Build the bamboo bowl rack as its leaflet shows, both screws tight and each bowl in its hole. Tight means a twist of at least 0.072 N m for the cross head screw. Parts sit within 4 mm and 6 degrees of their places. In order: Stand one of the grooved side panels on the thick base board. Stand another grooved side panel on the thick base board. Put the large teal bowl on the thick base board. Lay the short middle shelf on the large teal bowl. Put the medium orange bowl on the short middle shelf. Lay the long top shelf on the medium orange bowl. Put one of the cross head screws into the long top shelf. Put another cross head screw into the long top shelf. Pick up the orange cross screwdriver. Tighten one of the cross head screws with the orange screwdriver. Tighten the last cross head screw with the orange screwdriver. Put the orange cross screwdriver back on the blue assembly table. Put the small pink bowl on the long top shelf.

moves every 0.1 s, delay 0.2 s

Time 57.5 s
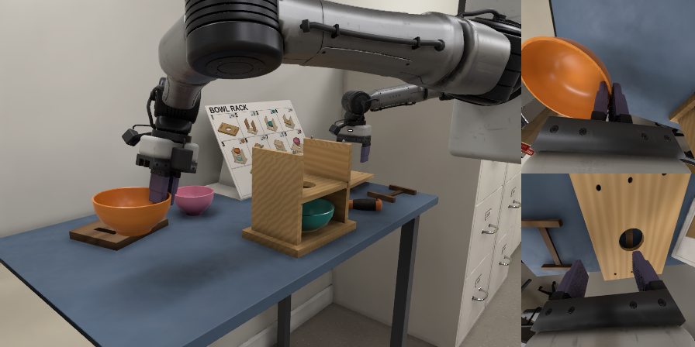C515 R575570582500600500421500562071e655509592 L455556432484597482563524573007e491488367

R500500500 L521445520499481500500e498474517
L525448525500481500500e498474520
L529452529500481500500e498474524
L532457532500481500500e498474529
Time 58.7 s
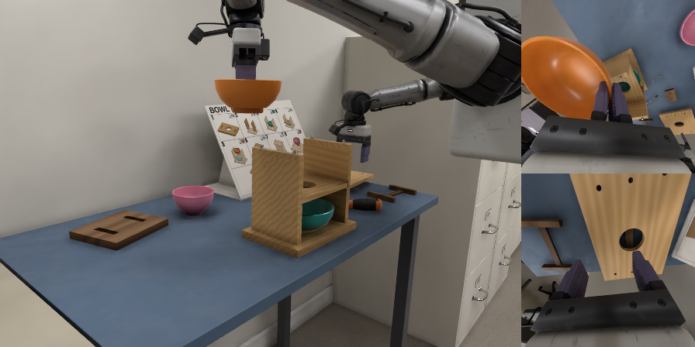C515 R575570582500600500421500562071e655509592 L494512470502597476487524596007e490462400

L535534535500482500500e501509542
L530532530500484500500e502510537
L521526522500488500500e501511527
L513518514500492499500e501508517
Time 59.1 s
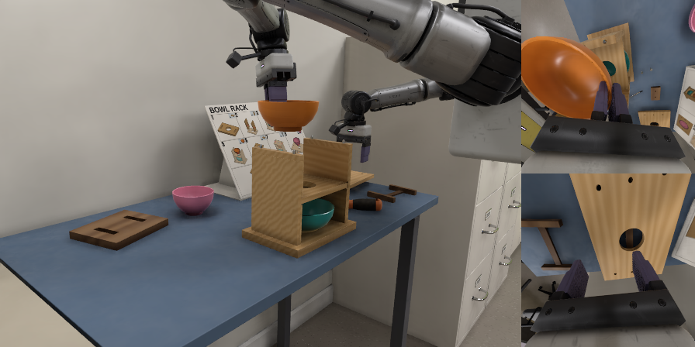C515 R575570582500600500421500562071e655509592 L510524487509597478462524589007e490463419

L506510506
L502503502
hold
hold
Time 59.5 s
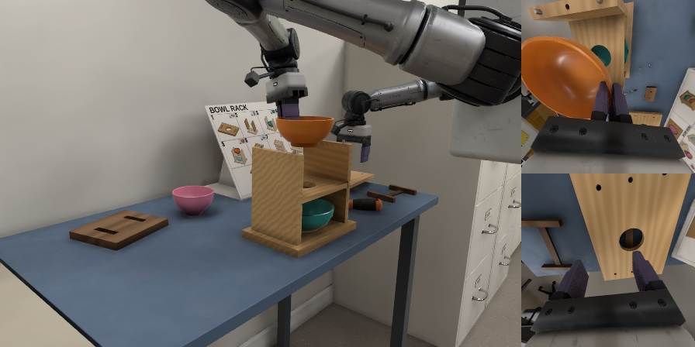C515 R575570582500600500421500562071e655509592 L517532493512597479451524584007e490466427

L500506500500500500500
L500514500e497504503
L500525500501500501500e496509504
L500533501502500501500e496514504
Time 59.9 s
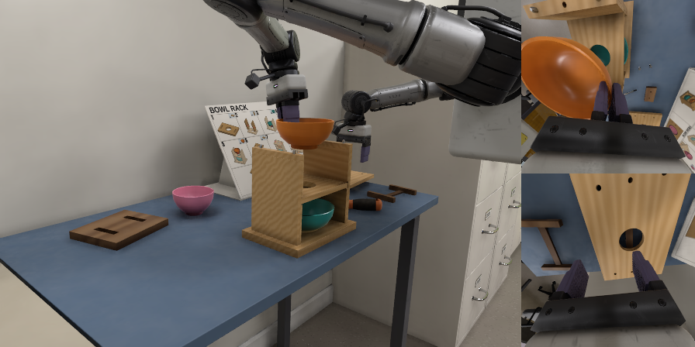C515 R575570582500600500421500562071e655509592 L517533494512597479451524584007e490467427

L500538500501500501500e496520505
L500535500501500501500e497518506
L500528500e498514505
L499520500
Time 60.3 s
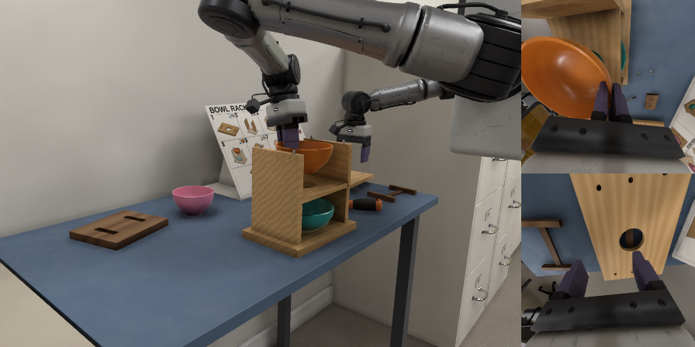C515 R575570582500600500421500562071e655508592 L517546494510598481450521584007e489473429

L499512500
L500506500
hold
hold
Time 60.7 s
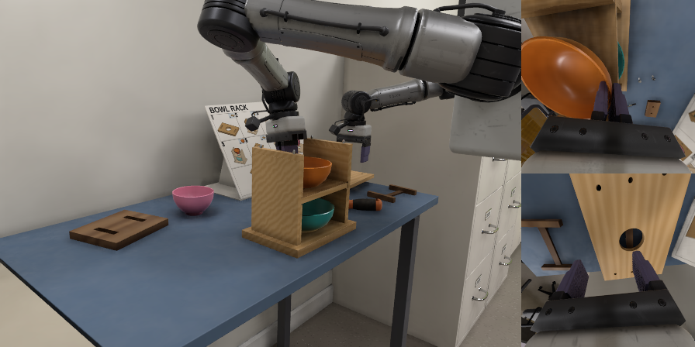C515 R575570582500600500421500562071e655508592 L517556494510598482450521584007e488478431

L500500500500500500519
hold
hold
hold
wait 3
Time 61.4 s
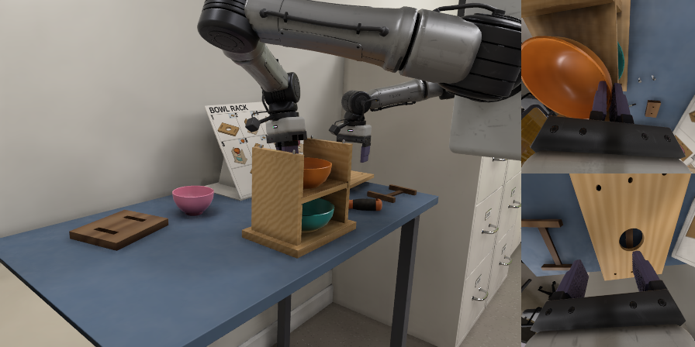C515 R575570582500600500421500562071e655508592 L517556494510598482450521584009e488478431

hold
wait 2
R500504500 L499494501
R500509500 L498487502
R500516500 L496478505
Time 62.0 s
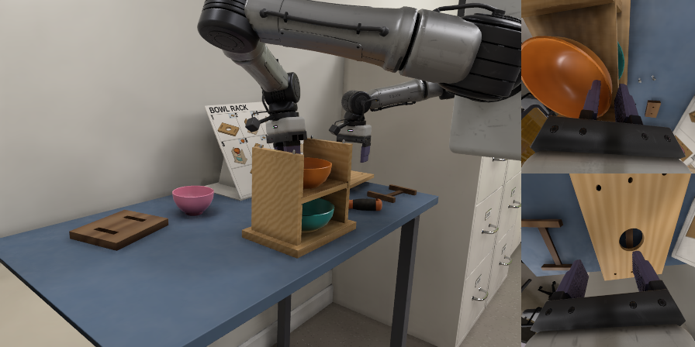C515 R575570582500600500421500562071e655508592 L517556494510598482450521584026e488478431

R500521500 L493473509
R499525500 L486476515e504488505
R499526500 L480483519e504493508
R500523500 L476489522e504499511
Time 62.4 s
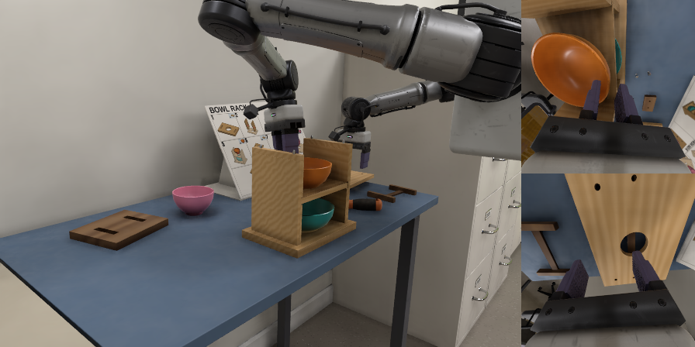C515 R575576582500600500421500562071e654510591 L515548496510598482450521584026e489475431

R501520500 L475491520502500501500e503500509
R500514500 L476490506507500506500
R500509500500500500460 L477488488513500511500
R499504499500500500460 L479487467517500515500
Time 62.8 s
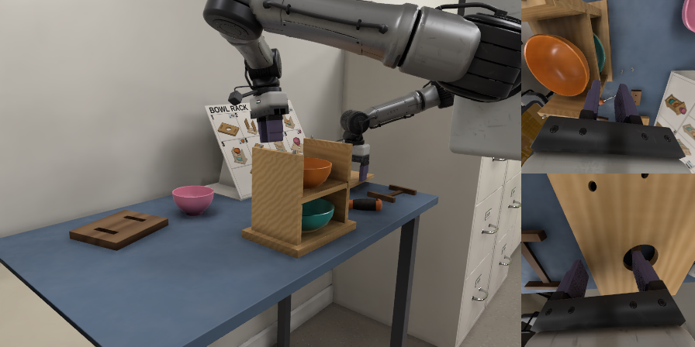C515 R575586582500600500422500562071e652514591 L506542504510598483450520584026e490473435

R500502498500500500460 L481484454518500516500
L484483447515501515500e499486425
L485483446511501512500
R500499501500500500460 L485482445506500508500
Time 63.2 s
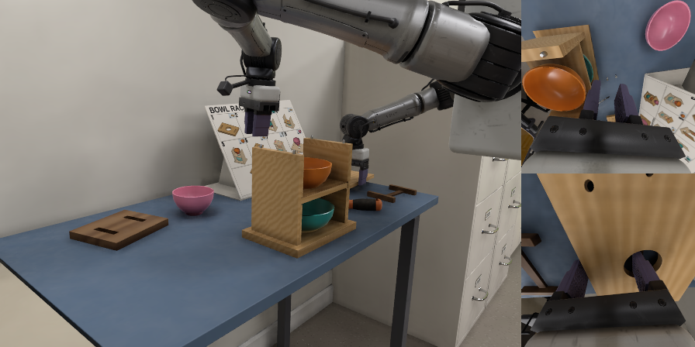C515 R575588582500600500421500562071e652515591 L496536493490599505449490586026e487468413

R500499501500500500490 L484482445501499505500
R500500501500500500490 L484483444498499503500e515504440
R500500501500500500490 L485484443496499502500
L486484443494499501500
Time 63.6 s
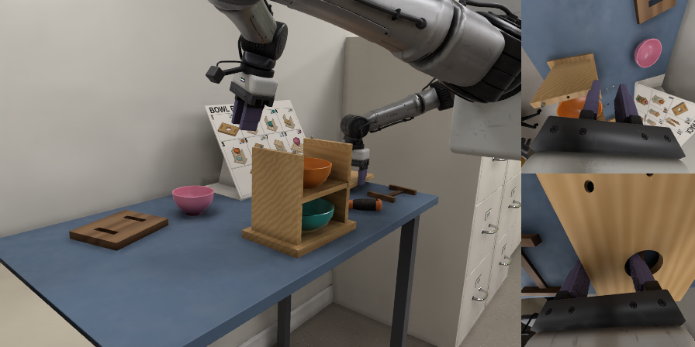C515 R575589582500600500421500562063e652515591 L490529470477596516452474584026e490467383

L486484443493499500500
L486483444494500501500
L486484447496500502500
L489488458
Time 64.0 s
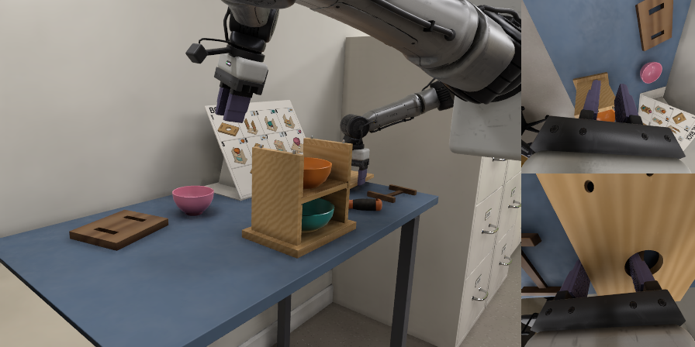C515 R575589582500600500421500562063e652515591 L483521445474596510452478585026e498472359

L492492472498499501500
L495496487499499501500
L498499496
hold
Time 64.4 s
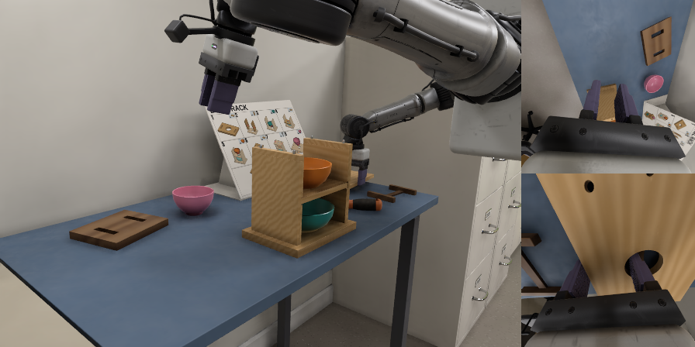C515 R575589582499600500421500562063e652515591 L479516427472596507452480585026e506482344

hold
R500494500
R499488499
R494480496
R488473491500501500500
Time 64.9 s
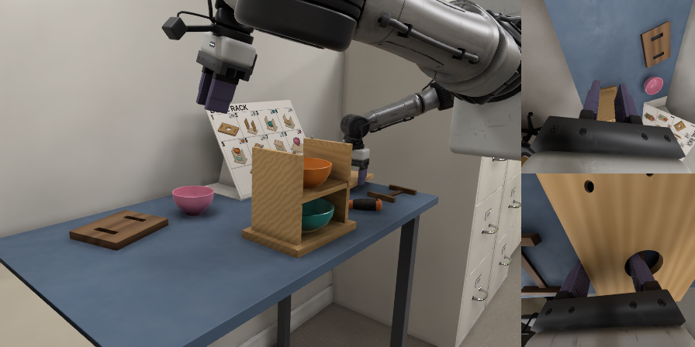C515 R575588582500600500421500562063e652515591 L478516426471596506452480585026e507483344

R477469483
R469469476
R462470469500501500500e462492500
R458470466
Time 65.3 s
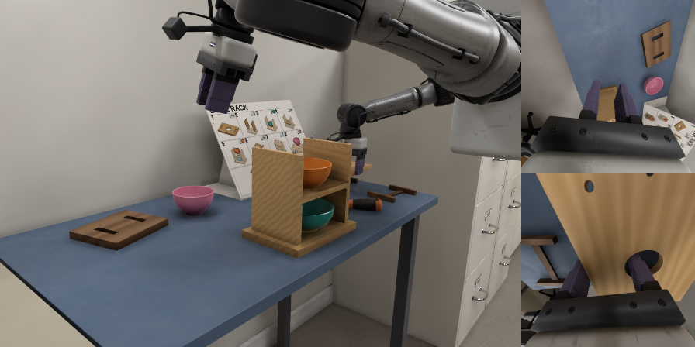C515 R572579579500600500422500563063e648513591 L479516426471596506452480585026e507483344

R457471465501501501500
R457471465
R457471465500501501500
R457471466
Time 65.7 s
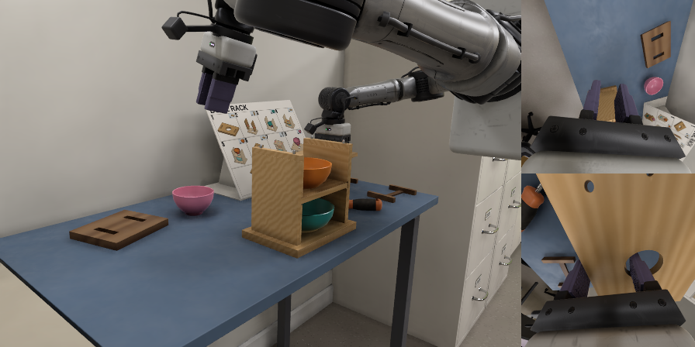C515 R553565564500600500423500564063e630510590 L478516426471596506452480585026e507482344

R457471466500501501500
R457471465
R458471465500501500500
R458471465500501501500
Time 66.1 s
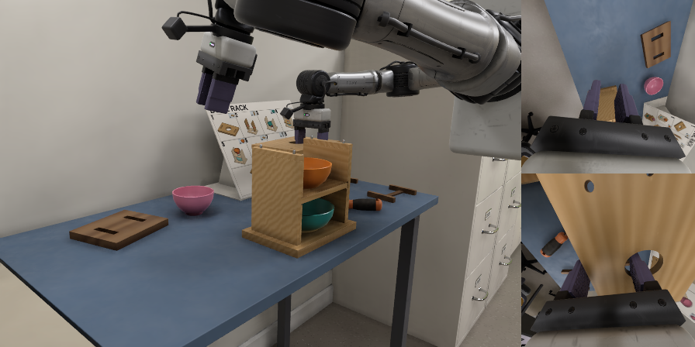C515 R535553549500600500424500565063e609506584 L478516426471596506452480585026e507482344

R457471465501501501500
R458471466501501501500
R457471465500501501500
R458471466500501501500
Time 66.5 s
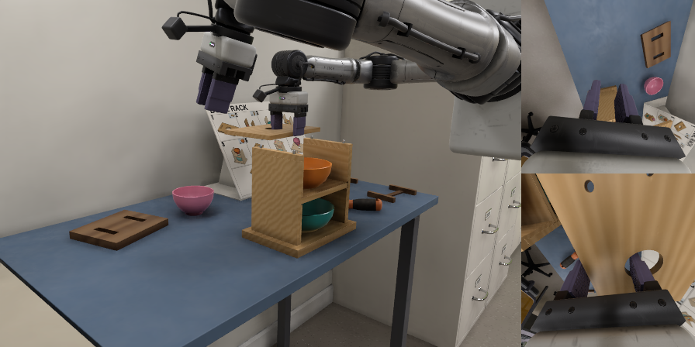C515 R519543536500600499425500566063e588500572 L478516426471596506452480585026e507482344

R461473468500501501500
R466476472501501501500
R475483480501501501500
R483489487
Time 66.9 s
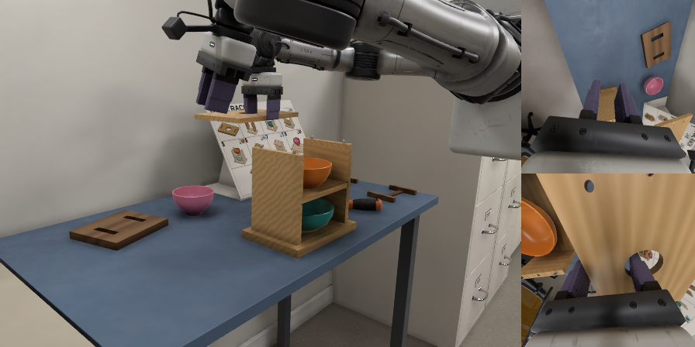C515 R499529519500600499426501568063e572493555 L478516426471596506452480585026e507482344

R492495495
hold
R500499501
hold
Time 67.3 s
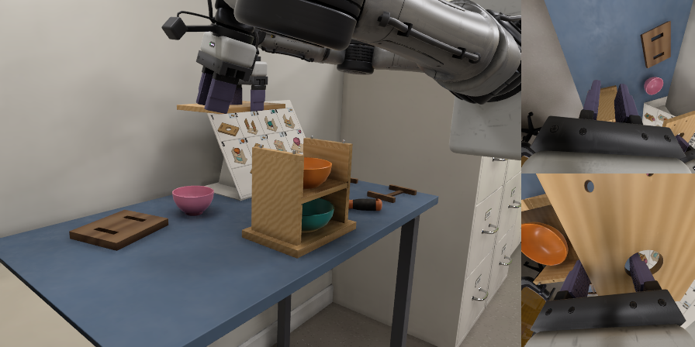C515 R491524513500600500427500568063e565489545 L478516426471596506452480585026e507482344

hold
R511500490
R524502478501500500500
R535505467502500499500
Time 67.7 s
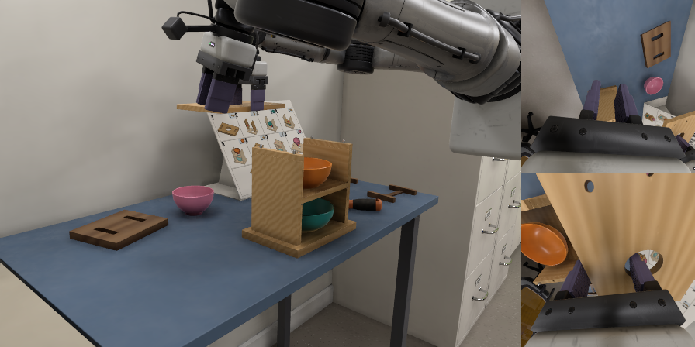C515 R491524513499600500427500568063e565489545 L478516426471596506452480585026e507482344

R542506460
R545506457501500499500
R545506458501501499500
R543506460501501498500
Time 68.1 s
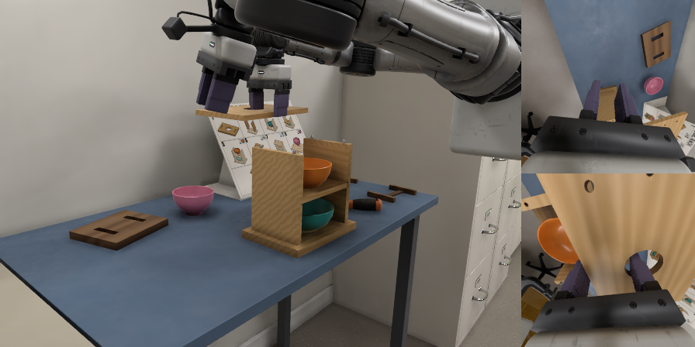C515 R507526498500600502427499568063e568491550 L478516426472596506452480585026e507482344

R541507461
R535510467501500499500
R528512474
R520512481
